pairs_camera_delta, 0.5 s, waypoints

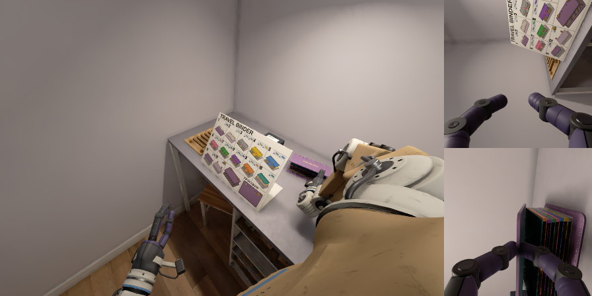R 465 122 789, 59 -40 70, -10 83 55, 0, tips 0 -6 146, 0 7 145. L -149 181 475, 14 -62 77, 0 78 63, 24, tips 0 20 146, 0 -20 146. Base. Head -40 39. Camera 669, 0 -77 -63

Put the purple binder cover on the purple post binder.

R: position x=+0 y=+3 z=+5 rotation rx=-15.7 ry=-7.1 rz=+9.1 grip=+1 thumb thumb_x=+0 thumb_y=+28 thumb_z=-17 index index_x=+0 index_y=-44 index_z=-39 | L: position x=+0 y=+0 z=+0 grip=+1 index index_x=+0 index_y=+0 index_z=+0 | base forward=-1 left=+0 turn_left=+0.0 | head pan=+0.1 tilt=+0.0
